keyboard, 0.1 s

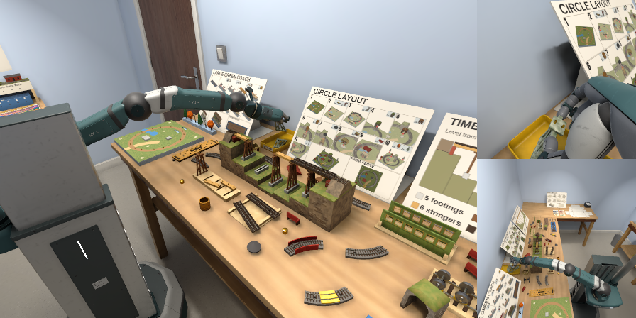R 146 448 1067, 33 67 67, 90 0 -44, 17, tips 17 24 107, 17 68 108, 7 45 63. Base. Camera 562, -3 51 86, 100 7 0

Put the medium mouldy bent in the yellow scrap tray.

> x16
